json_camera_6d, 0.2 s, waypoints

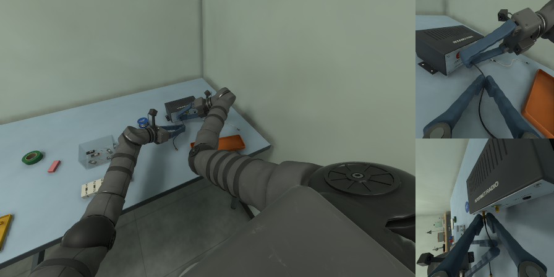R -140 -112 837, -86 25 45, 51 38 77, 7. L -127 -51 807, 62 -21 75, 77 36 -53, 0. Camera 577, 0 -69 -73
{"right": {"position": [-0.140, -0.112, 0.837], "rotation": [-0.024, -0.893, 0.450, 0.512, 0.376, 0.772], "gripper": 0.007}, "left": {"position": [-0.127, -0.051, 0.807], "rotation": [0.159, -0.911, -0.381, 0.766, 0.358, -0.534], "gripper": 0.000}}

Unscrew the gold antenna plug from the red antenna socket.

{"right": {"position": [-0.140, -0.112, 0.836], "rotation": [-0.145, -0.937, 0.318, 0.748, 0.106, 0.656], "gripper": 0.006}, "left": {"position": [-0.127, -0.050, 0.806], "rotation": [0.160, -0.911, -0.381, 0.766, 0.358, -0.534], "gripper": 0.000}}
